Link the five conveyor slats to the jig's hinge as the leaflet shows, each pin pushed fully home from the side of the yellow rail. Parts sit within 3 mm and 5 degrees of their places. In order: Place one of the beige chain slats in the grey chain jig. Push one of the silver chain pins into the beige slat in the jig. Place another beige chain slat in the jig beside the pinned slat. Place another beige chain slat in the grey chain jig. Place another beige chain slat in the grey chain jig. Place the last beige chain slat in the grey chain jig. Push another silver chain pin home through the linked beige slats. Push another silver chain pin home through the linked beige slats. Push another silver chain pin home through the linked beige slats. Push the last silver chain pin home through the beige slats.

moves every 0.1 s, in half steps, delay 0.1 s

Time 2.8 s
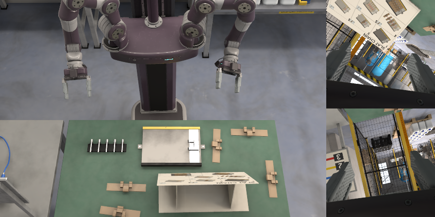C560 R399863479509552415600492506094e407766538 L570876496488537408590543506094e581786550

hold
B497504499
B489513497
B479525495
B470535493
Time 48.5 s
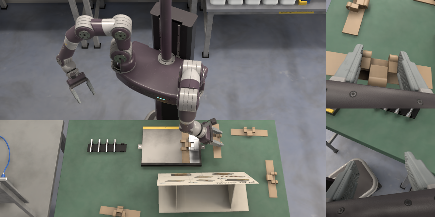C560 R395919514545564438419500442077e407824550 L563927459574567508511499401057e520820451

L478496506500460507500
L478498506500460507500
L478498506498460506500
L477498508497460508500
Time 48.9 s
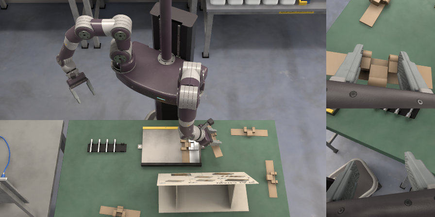C560 R395919513545564438419500442077e407824550 L559927459566571525536500407057e521817450

L475498507497462508500
L475498507497462508500
L475498507497460508500
L474498505495460506500
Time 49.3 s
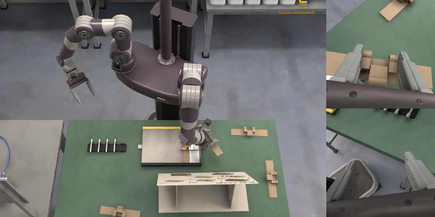C560 R395919513545564438419500442077e407824550 L553926461553575540561500421057e523815450

L475498504495460506500
L475498504495460506500
L474498505495460506500
L473498503494460505500
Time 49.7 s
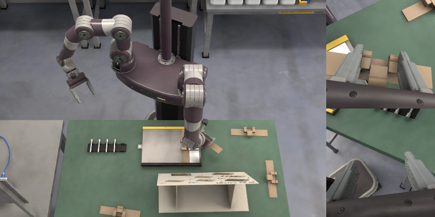C560 R395919513545564438419500442077e407824550 L546926461534579551583500444057e526814450

L473498503495460504500
L473498503495460504500
L473498503493462502500
L474498501493460502500
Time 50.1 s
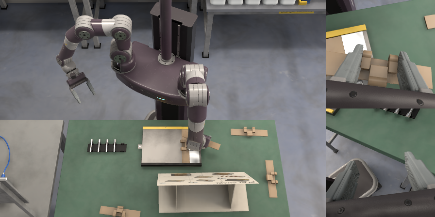C560 R395919513545564438419500442077e407824550 L540926461518582555595499470057e529813450

L473498503496460502500
L474498501497460500500
L473498500499460502500
L473498500500460503500
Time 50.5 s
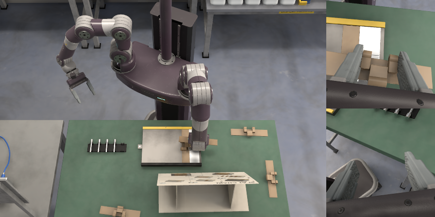C560 R395919513545564438419500442077e407824550 L535926461503583556600500496057e532812451

L473498503502460501500
L473500503504462501500
L473500503506462502500
L473500500506460502500
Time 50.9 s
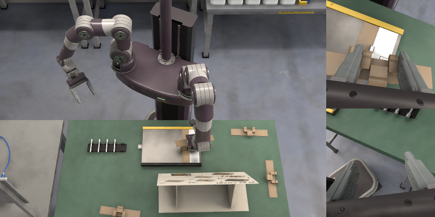C560 R395919513545564438419500442077e407824550 L528926461483581557596500528057e535813450

L473500500506460502500
L473500500506460505500
L473498500506462505500
L474498498506462505500
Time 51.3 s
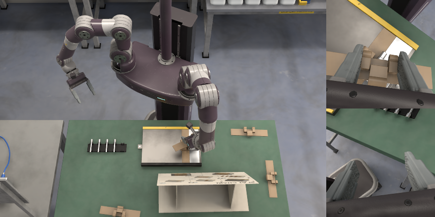C560 R395919513545564438419500442077e407824550 L522926461466577553584500555057e539815450

L474500498506462505500
L474500498505462506500
L474498498504460505500
L474498498504460505500
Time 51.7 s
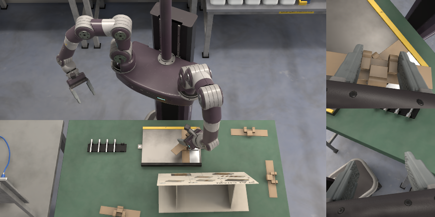C560 R395919513545564438419500442077e407824550 L517926460450574545567500574057e543816450

L474498495505462506500
L474500495504462508500
L474500495502462507500
L476498495502460507500
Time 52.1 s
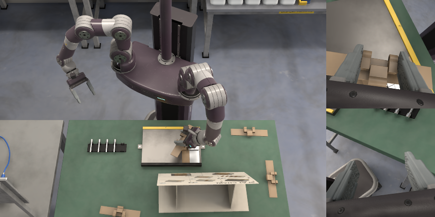C560 R395919513545564438419500442077e407824550 L512926459436570531543499590057e546818451

L476498495501460508500
L476498495501462508500
L475500494501462508500
L476504495501462508500
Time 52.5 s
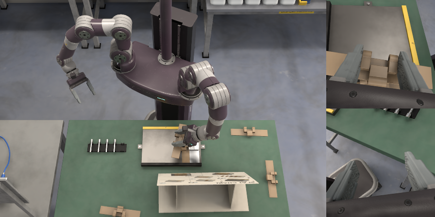C560 R395919513545564438419500442077e407824550 L506926457426566512516500599057e549819452

L484518495501472506500
L490532497499482504500
L496524499499490502500
hold
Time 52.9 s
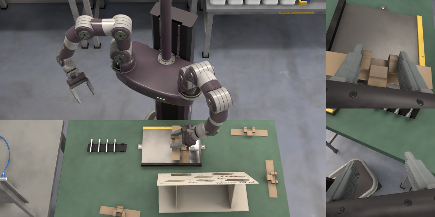C560 R395919513545564438419500442077e407824550 L504932456423563500500500600057e552826451

L500500503
hold
hold
L500502500
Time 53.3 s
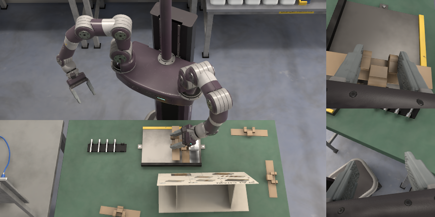C560 R395919513545564438419500442077e407824550 L504932456423564500500500600057e551826451

L498506499
L497510500
L499510502
L499510502
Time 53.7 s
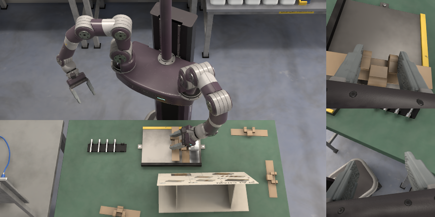C560 R395919513545564438419500442077e407824550 L503934456423564500500500600057e551829450

L497510500
L497510500
L497508500
L500508500
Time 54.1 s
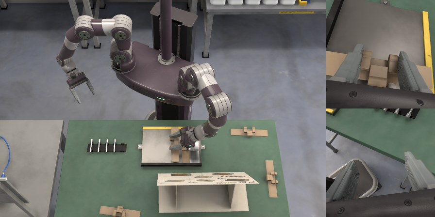C560 R395919513545564438419500442077e407824550 L503936456423564500500500600057e551831449

L501510498
L500510497
L501510498
L503510500498500499500
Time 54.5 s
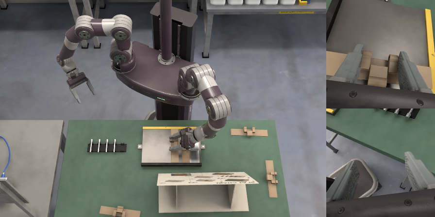C560 R395919513545564438419500442077e407824550 L503938456423564501500498600057e551833447

L504508501
L500498500498500499500
hold
hold
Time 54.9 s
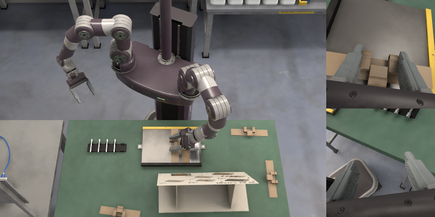C560 R395919513545564438419500442077e407824550 L502939456423564501500498600057e551833447

L502498501
hold
hold
L500496503502500501500
L499494504
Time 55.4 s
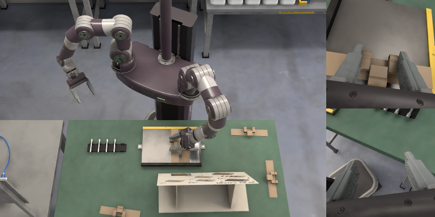C560 R395919513545564438419500442077e407824550 L503938456423564501500498600057e551833448

L500492503
L500492503
hold
hold
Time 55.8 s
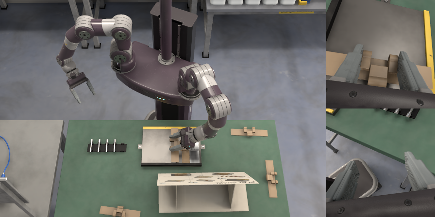C560 R395919513545564438419500442077e407824550 L503937456423564501500498600057e551832448

hold
L500500500
L500502500
L500506500
L500508500
L502506501
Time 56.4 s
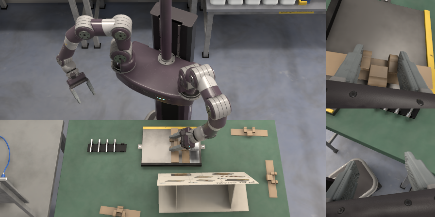C560 R395919513545564438419500442077e407824550 L502939456423564501500498600057e551833447

L505502504
L508502503
L510502503
L513502499
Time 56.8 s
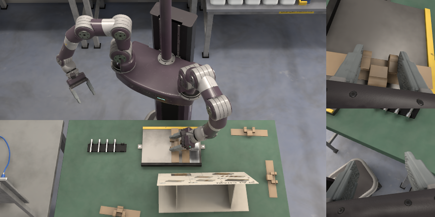C560 R395919513545564438419500442077e407824550 L503939456423563501500498600057e552834448

L500500500
hold
hold
hold
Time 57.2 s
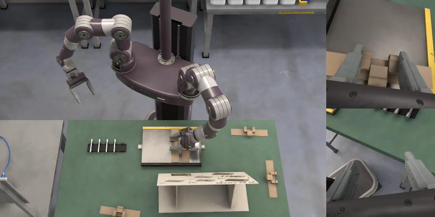C560 R395919513545564438419500442077e407824550 L503939456423564501500498600057e552834448

hold
hold
L499500502
L498496503
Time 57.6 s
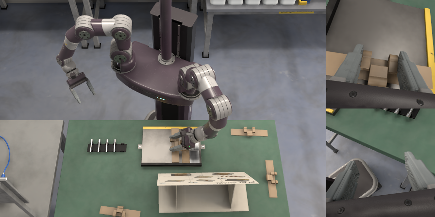C560 R395919513545564438419500442077e407824550 L503939456423564501500498600057e552834448

L496492502
L498490499
hold
L500496500
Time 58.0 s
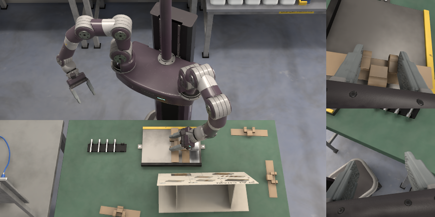C560 R395919513545564438419500442077e407824550 L503937456423564501500498600057e551832448

hold
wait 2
L500502500
L501504498
L501506498
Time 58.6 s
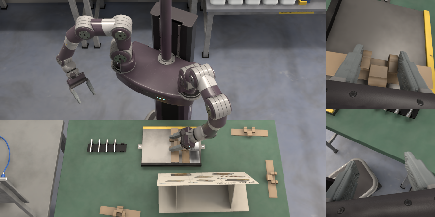C560 R395919513545564438419500442077e407824550 L503938456423564501500498600057e551833448

L502508501
L503506502
L506502502
L499500502
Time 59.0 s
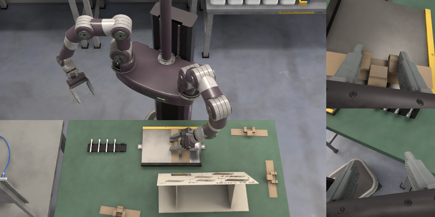C560 R395919513545564438419500442077e407824550 L503939456423563501500498600057e552834448

hold
hold
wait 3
L500500503
L501498506
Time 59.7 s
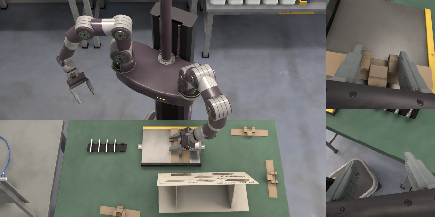C560 R395919513545564438419500442077e407824550 L503939456423564501500498600057e551834448

L500496503
L500492500
hold
hold
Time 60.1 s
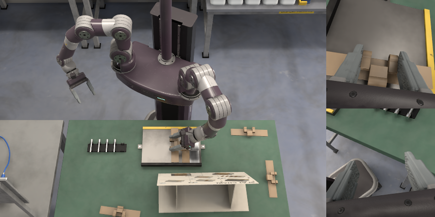C560 R395919513545564438419500442077e407824550 L503938456423564501500498600057e551833448

hold
L500500500
L501502498
L500506500
L502508501
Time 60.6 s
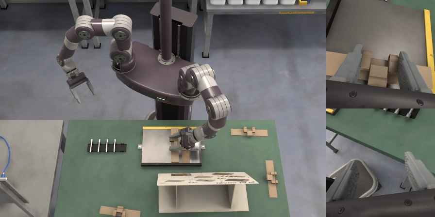C560 R395919513545564438419500442077e407824550 L503939456423564501500498600057e551833448

L503508502
L500498500
hold
hold
